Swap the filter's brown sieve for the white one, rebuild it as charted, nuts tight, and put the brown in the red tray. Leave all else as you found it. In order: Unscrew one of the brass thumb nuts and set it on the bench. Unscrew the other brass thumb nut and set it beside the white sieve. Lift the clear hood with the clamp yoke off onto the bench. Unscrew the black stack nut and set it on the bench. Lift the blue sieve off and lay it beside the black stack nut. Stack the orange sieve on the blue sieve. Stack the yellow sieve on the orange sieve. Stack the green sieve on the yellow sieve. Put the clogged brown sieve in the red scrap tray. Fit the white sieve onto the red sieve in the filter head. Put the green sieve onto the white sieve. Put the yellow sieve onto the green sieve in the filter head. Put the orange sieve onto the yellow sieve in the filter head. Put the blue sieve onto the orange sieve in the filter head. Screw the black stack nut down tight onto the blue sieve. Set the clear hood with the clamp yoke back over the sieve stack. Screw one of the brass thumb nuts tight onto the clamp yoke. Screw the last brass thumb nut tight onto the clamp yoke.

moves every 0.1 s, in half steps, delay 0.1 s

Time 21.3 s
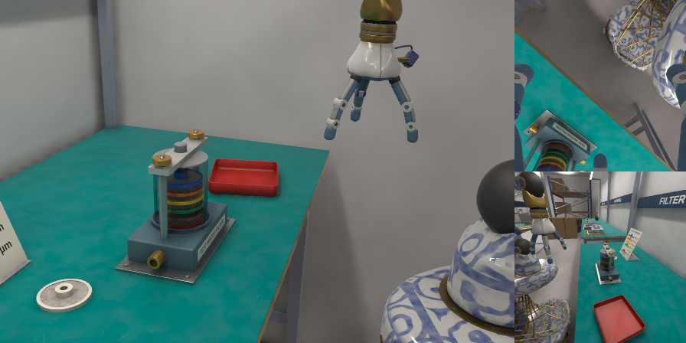C522 R549558466500600500505500400142t500418647i571541647m429541647e609483412

hold
B504499500
B513496500
B525493500
B533491500
B535490501
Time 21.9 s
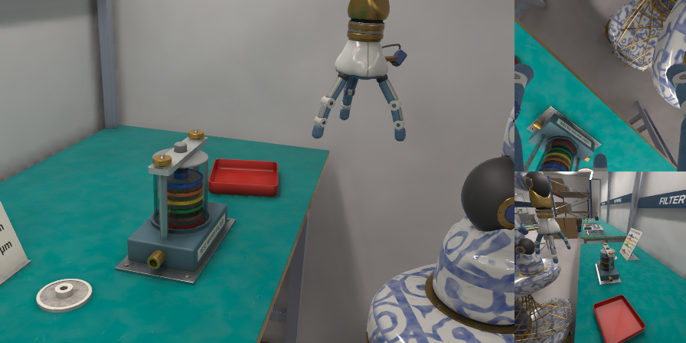C522 R542558468499600500505500400142t500418647i571541647m429541647e604483413

B530491501
B520494500
hold
hold
hold
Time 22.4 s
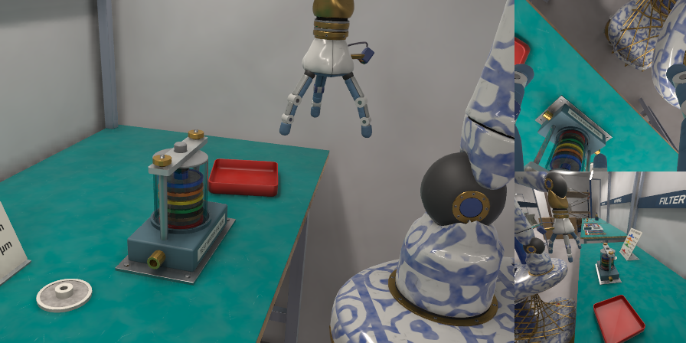C522 R530558470500600500505500400142t500418647i571541647m429541647e591483416

hold
hold
hold
hold
R498498500500504500500t500503500i498499500m502499500
R494498500500516500500t500508500i493496500m507496500
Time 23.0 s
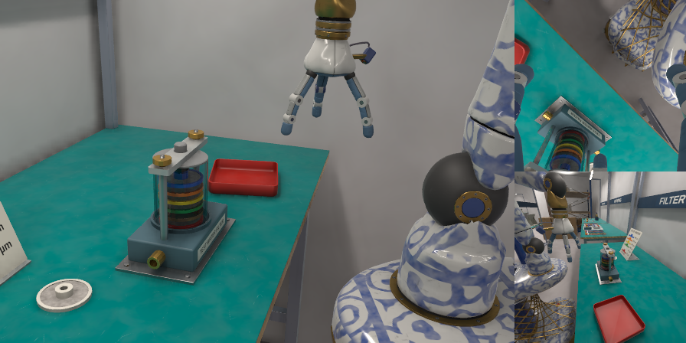C522 R531558470500600500505500400142t500418647i571541647m429541647e591483416

R490498501500530498500t500512500i490494500m510494500
R484496501500550498500t500511500i491495500m509495500
R478496503500570500500t500508500i491495500m509495500
R470496502500588500500t500506500i491495500m509495500
R462496504500604500500t500505500i491495500m509495500
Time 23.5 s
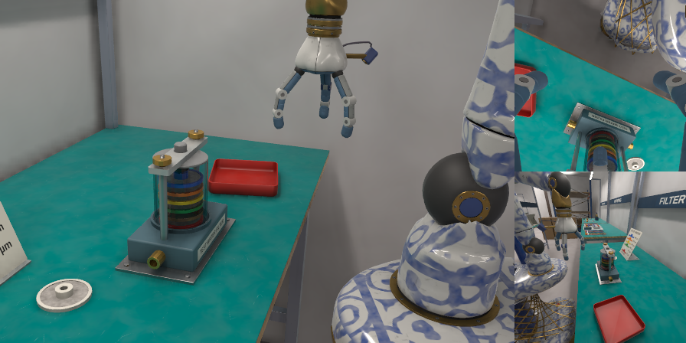C522 R527557470500600500461500408117t500433647i558533647m442533647e587482416

R456498504500612500500t500505500i491495500m509495500
R450498503500614500500t500506500i491495500m509495500
R446498503502616500500t500507500i491494500m509494500
R444496503502618500500t500508500i491494500m510494500
R444496505500616502500t500508500i490494500m510494500
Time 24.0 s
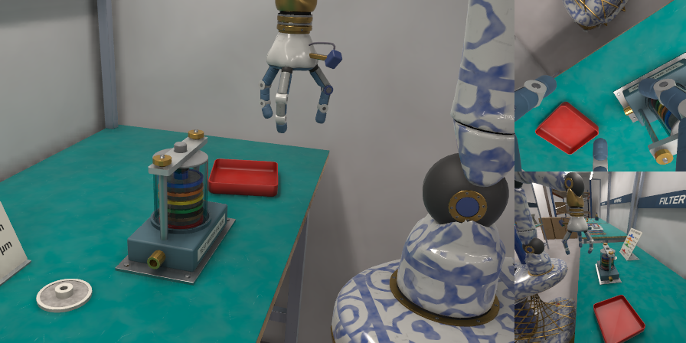C522 R514556471501600500401501486091t500442647i544525647m456525647e575481418

R442496505500618502500t500508500i490494500m510494500
R444498505502616500500t500508500i489494500m511494500
R444498505502616500500t500509500i489494500m511494500
R444496505502618502500t500512499i490494499m510495499
R442496505500618502500t500512499i495497499m505497499
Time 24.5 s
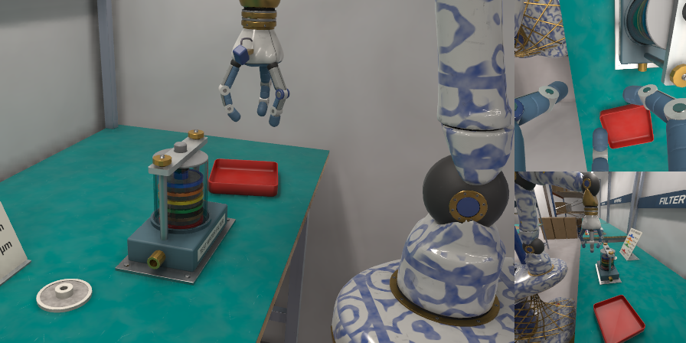C522 R498555473501600500441500580059t500455647i529517647m471517647e562482421

R444496503500616502500t500512500i496498500m504498500
R444498505502616502500t500505500i499500500m501499500
R446498503502616500500t500509498i485492495m514492495
R448496503502616500500t500502500i499500500m501500500
R452496503502616502500t500505499i495497498m506497498
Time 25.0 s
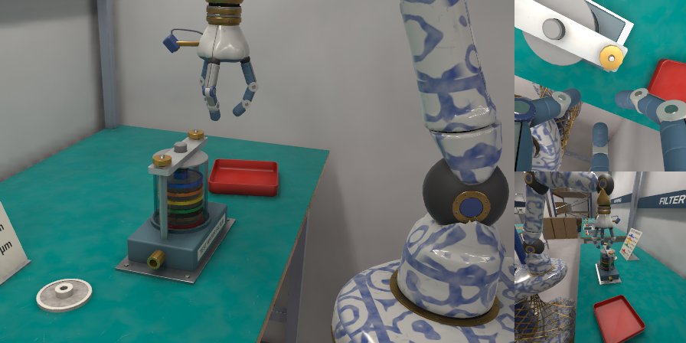C522 R483555473500600500542500591034t500470646i519511645m481511645e548486423

R460496504502612502500t500516495i485491492m515491492
R468498502500598502500t500501500i504502501m496502501
R474498503500580502500t500497502
R482496501500560500500m487507505
R488496501500542500500
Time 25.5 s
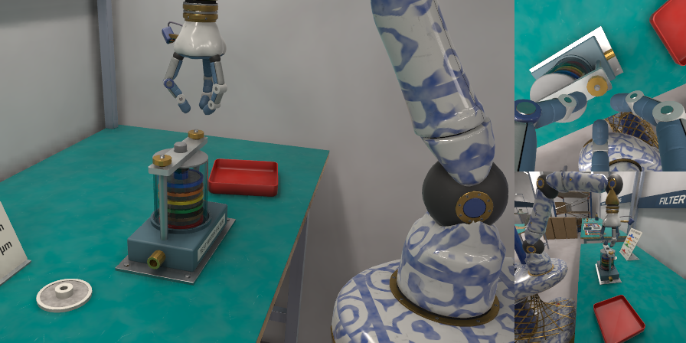C522 R474554474500600500598500521036t500473646i522513646m478513646e537491423

R492498502500522500500
R498498500500508500500
hold
hold
hold
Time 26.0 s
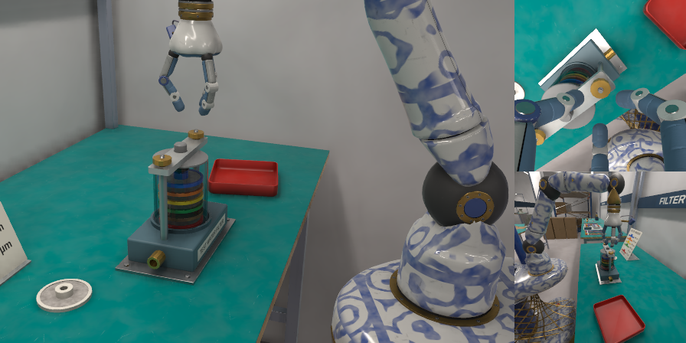C522 R473553474500600500599500510039t500472647i524514646m476514646e536491423

R500510502
R500522500
R500532500
R500538500
R500542500
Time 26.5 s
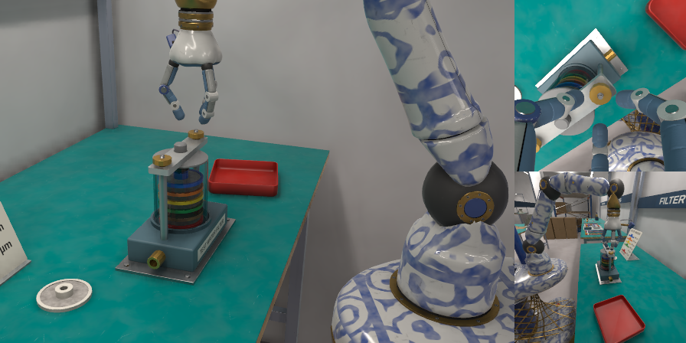C522 R473558474500600500599500510039t500472647i524514646m476514646e536491423

R500538500t500503500i499499501m502499501
R502528500t500506500i497498501m504498501
R502516500i496498500m504498500
R500506500t500506500i495497500m505497500
Rt500502500i497498500
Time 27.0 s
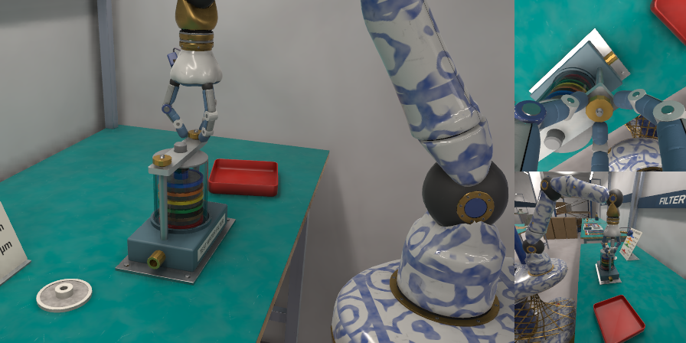C522 R473566474500600500599500510032t500477647i521512647m479512647e535492423

Rt500504498i494497497m506497497
Rt500509496i488493494m512493494
R500500500500496500500t500515492i482490489m518490489
R500498500500470500500t500515493i483490490m518490490
R500498500500436500500
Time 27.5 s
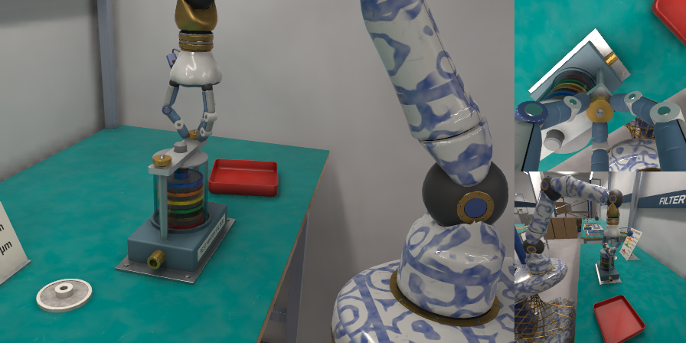C522 R473566474500600500598500519024t500480646i517511645m483509646e535492423

R500498500500408500500
R500498500500388500500i484489491
R500498500498378500500
R502498500498378500500
R502498500500378500500
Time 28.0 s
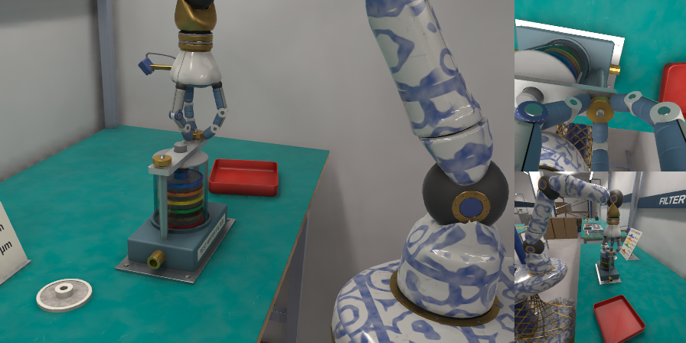C522 R473566474500600500538500592023t500480646i517510645m483510646e537491426

R500498500500376500500
R500498500500378500500
R500498500498378500500
R500498500498376500500
R500498500498376500500
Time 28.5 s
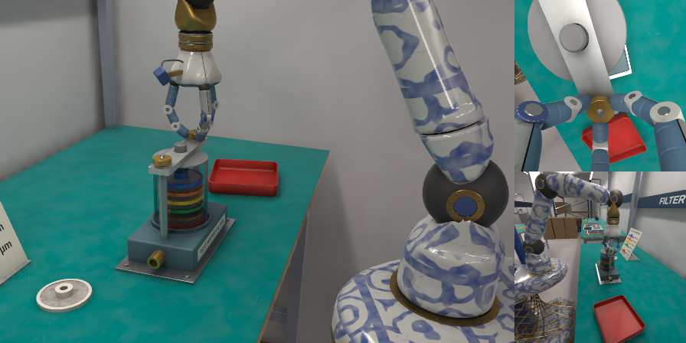C522 R473566475500600500442500581023t500480646i517510645m483510645e539491429

R500498498500378500500
R500498498500378500500
R500498500498376500500
R500498500498376500500
R500498500500378500500
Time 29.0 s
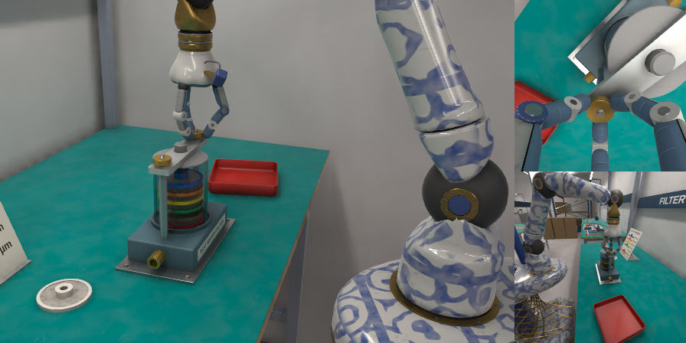C522 R473566475500600500402500483023t500480646i517510645m483510645e541491432

R500498500500378500500
R500498498498378500500
R500498500498378500500
R500498500500378500500
R502498500500378502500
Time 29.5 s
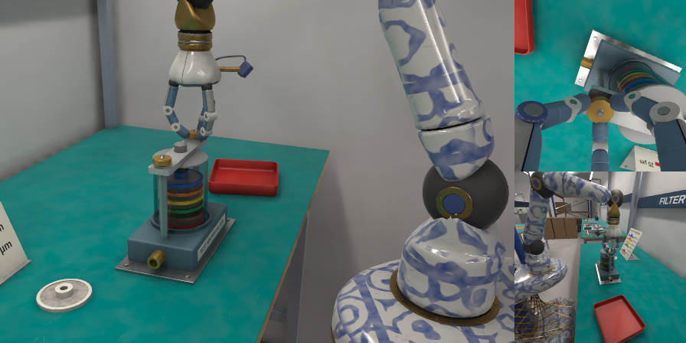C522 R473566474500600500484500401023t500480646i517510645m483510645e543491436

R502498500498378500500
R500498500498380500500t500511495i488491493m513492493
R500498500500396500500t500504498i496497498m505497498
R500498498500424502500t500499500i501500500m500501500
R500498500500484500500t500499500i501501500m499501500
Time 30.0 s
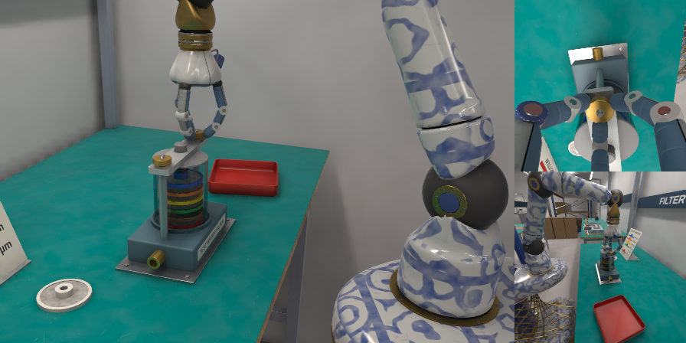C522 R473566474500600500568500427025t500479646i518510646m482510646e544491438

R500498500500546500500t500498500i501501500m498501500
R500498500500590500500t500498500i502501500m498501500
R500498500500612500500t500497500i502501500m497501500
R500498500500620500500m498501500
R500498500502622500500t500498500i502501500m498501500
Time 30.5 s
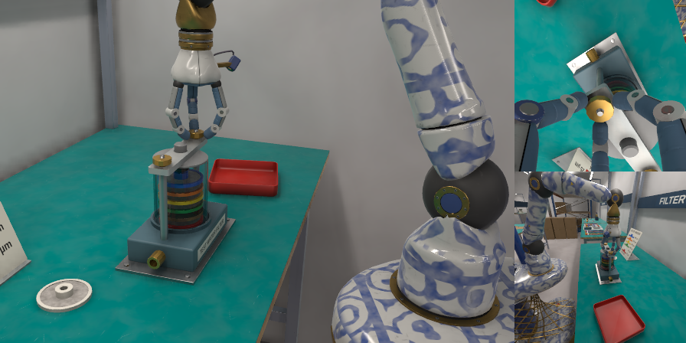C522 R473565474500600500504500400032t500475646i521512646m479512646e544490436

R500500500500622498500t500498500m498501500
R500500500500622498500i502501500
R500500500500622500500i502501501
R502498500502622500500
R500500500500624500500
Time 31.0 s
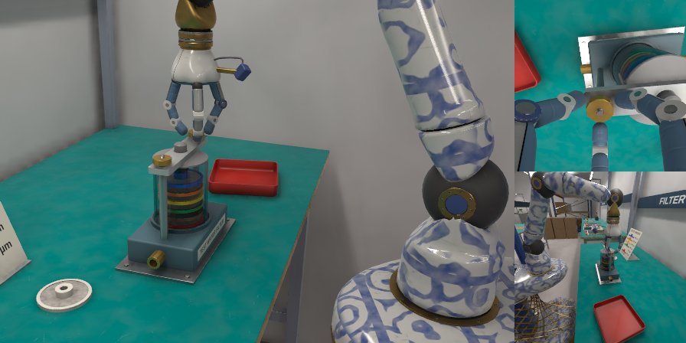C522 R473565474500600500417500444037t500474646i523513646m477513646e542490433

R500500500500622500500
R500500500500622500500
R500500500500622500500
R500500500500624498500
R500500500500622498500m499501501
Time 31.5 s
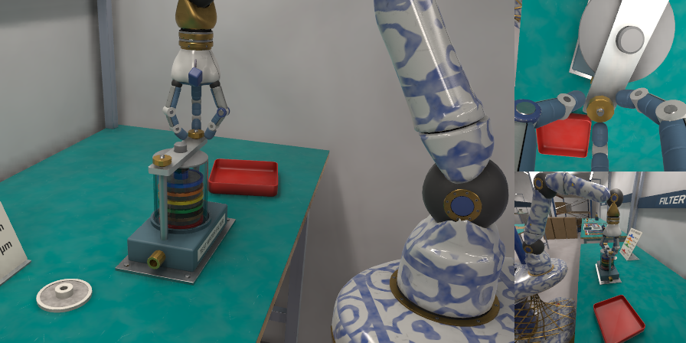C522 R473565474500600500414500551037t500474646i524513647m477513646e540490430

R500500500502620500500
R500498500502622500500
R500498500502622500500
R500500500500622500500
R500500500500622500500
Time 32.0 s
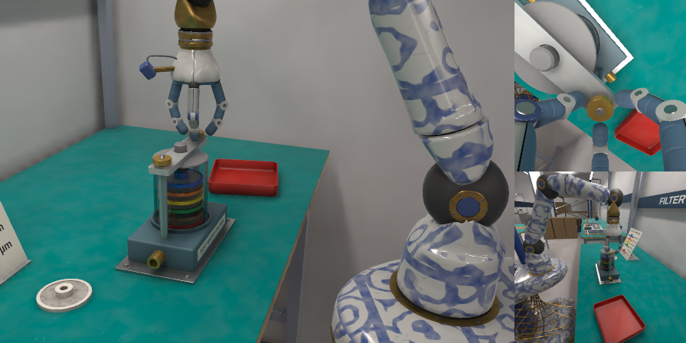C522 R473565474500600500519500598038t500474646i524513647m476514647e537491427

R500500500500622500500
R500502500502622500500
R500502500502620500500t500501501i497498500m503498500
R500500500500604500500t500504501i495497500m505497500
R500500500500582500500m505497500
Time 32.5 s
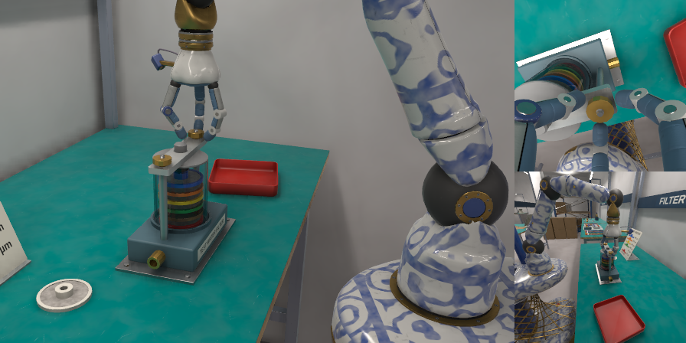C522 R473566474500600500592500538036t500474647i522513647m477513647e535492424

R500500500500546500500t500505500i495497500m505497500
R500500498500516500500t500503499i496498499m504498499
Rt500508497i490495496m510494496
R500500500t500512494i484491491m515491491
R500500500500494500500t500514493i481490489m518490489
